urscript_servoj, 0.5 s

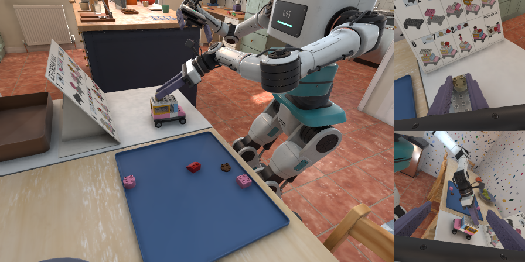R joints 29 53 -4 98 -54 89 -82, 427 -212 1033, 2 95 -31, 91 11 40, 128. L joints 77 22 -94 102 -158 74 86, 606 24 864, 80 -9 -59, -12 -99 -1, 30. Torso joints 301. Camera 642 804 1233, -19 -80 -57, -98 20 5
servoj([0.5040, 0.9264, -0.0651, 1.7188, -0.9376, 1.5612, -1.4380]) # right
rq_move(0) # right
servoj([1.3381, 0.3823, -1.6491, 1.7834, -2.7628, 1.2956, 1.4968]) # left
rq_move(194) # left
set_torso([0.301])

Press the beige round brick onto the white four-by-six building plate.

servoj([0.5085, 0.9244, -0.0694, 1.7138, -0.9395, 1.5627, -1.4385]) # right
servoj([1.3163, 0.3840, -1.6496, 1.7604, -2.7396, 1.2705, 1.4848]) # left
rq_move(214) # left
